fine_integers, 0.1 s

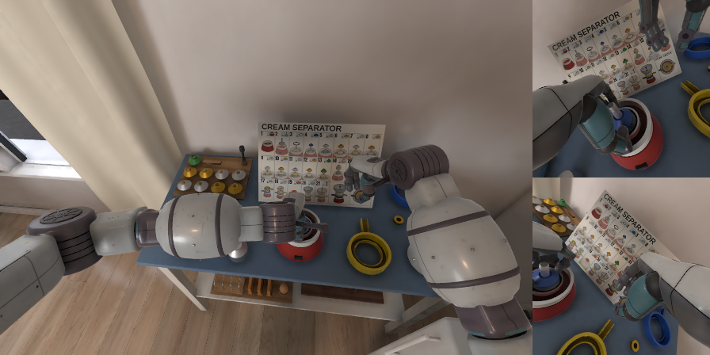R 586 -497 186, -1 0 -100, 99 16 -1, 26, tips 21 35 153, 34 82 154, 9 81 154. L 549 -320 102, 0 -16 -99, -99 17 -3, 27, tips 24 -25 134, 25 -90 136, 9 -56 79. Base. Camera 147 -222 810, 65 -1 -76, -8 -99 -6
58565,-49686,18641,-20364,-23881,66,2647,2102,3459,15327,3359,8154,15430,852,8137,15447,54926,-31952,10192,19532,-23178,1920,2703,2442,-2547,13363,2481,-9002,13580,865,-5578,7867,0,0,0

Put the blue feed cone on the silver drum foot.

58562,-49709,18631,-20365,-23881,63,2656,2118,3430,15256,3338,8223,15432,853,8202,15467,54928,-31956,9193,19539,-23165,1959,1180,2270,-2844,13165,2572,-8399,13400,865,-5580,7858,-1,-2,2
